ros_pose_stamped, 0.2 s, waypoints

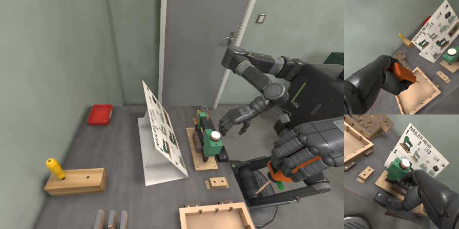R 379 69 185, 1 0 -100, 99 10 1, 65, tips 15 7 124, 21 86 126, 4 86 126, -13 87 122, -27 87 109. L 422 347 417, -1 0 -100, -100 9 1, 36, tips 16 -21 124, 22 -71 125, 5 -72 125, -12 -65 122, -28 -68 109. Base. Camera 687 509 675, -6 -74 -67, -100 0 8
right_pose: {position: {x: 0.3789, y: 0.0689, z: 0.1851}, orientation: {x: 0.669, y: 0.743, z: 0.002, w: 0.003}}
right_gripper: {position: 0.0645}
right_thumb: {thumb_x: 0.0152, thumb_y: 0.0068, thumb_z: 0.1244}
right_index: {index_x: 0.0213, index_y: 0.0862, index_z: 0.1256}
right_middle: {middle_x: 0.0042, middle_y: 0.0864, middle_z: 0.1258}
right_ring: {ring_x: -0.0127, ring_y: 0.0868, ring_z: 0.1218}
right_little: {little_x: -0.0271, little_y: 0.0868, little_z: 0.1093}
left_pose: {position: {x: 0.4220, y: 0.3469, z: 0.4174}, orientation: {x: 0.674, y: -0.739, z: -0.003, w: 0.001}}
left_gripper: {position: 0.0357}
left_thumb: {thumb_x: 0.0160, thumb_y: -0.0211, thumb_z: 0.1243}
left_index: {index_x: 0.0215, index_y: -0.0714, index_z: 0.1252}
left_middle: {middle_x: 0.0046, middle_y: -0.0721, middle_z: 0.1252}
left_ring: {ring_x: -0.0122, ring_y: -0.0652, ring_z: 0.1215}
left_little: {little_x: -0.0277, little_y: -0.0677, little_z: 0.1091}
base: {forward: 0.0000, left: 0.0000, turn_left: 0.000}

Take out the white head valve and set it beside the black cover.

right_pose: {position: {x: 0.3879, y: 0.0731, z: 0.2380}, orientation: {x: 0.659, y: 0.753, z: -0.002, w: 0.000}}
right_gripper: {position: 0.0650}
right_thumb: {thumb_x: 0.0152, thumb_y: 0.0078, thumb_z: 0.1244}
right_index: {index_x: 0.0213, index_y: 0.0869, index_z: 0.1256}
right_middle: {middle_x: 0.0043, middle_y: 0.0866, middle_z: 0.1258}
right_ring: {ring_x: -0.0127, ring_y: 0.0870, ring_z: 0.1218}
right_little: {little_x: -0.0271, little_y: 0.0888, little_z: 0.1093}
left_pose: {position: {x: 0.4215, y: 0.3472, z: 0.4187}, orientation: {x: 0.674, y: -0.739, z: -0.001, w: 0.000}}
left_gripper: {position: 0.0219}
left_thumb: {thumb_x: 0.0203, thumb_y: -0.0611, thumb_z: 0.1092}
left_index: {index_x: 0.0202, index_y: -0.0461, index_z: 0.1169}
left_middle: {middle_x: 0.0041, middle_y: -0.0577, middle_z: 0.1205}
left_ring: {ring_x: -0.0122, ring_y: -0.0652, ring_z: 0.1216}
left_little: {little_x: -0.0276, little_y: -0.0676, little_z: 0.1091}
base: {forward: 0.0004, left: 0.0001, turn_left: 0.000}
